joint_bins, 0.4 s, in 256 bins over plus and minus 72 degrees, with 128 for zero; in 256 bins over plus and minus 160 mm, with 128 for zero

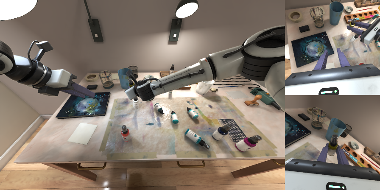R joints 107 9 -125 96 33 -49 -92, 634 42 97, 81 27 -53, 46 -85 27, 32. L joints 71 66 -51 123 81 -84 -135, 482 237 173, 48 -24 -85, -19 -97 17, 40. Torso joints 263. Base. Head -2 42. Camera 154 -3 459, 74 -2 -67, -3 -100 0

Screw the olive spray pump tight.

126 135 129 119 137 122 134 48 128 128 128 128 128 128 128 81 128 128 128 128 128 128
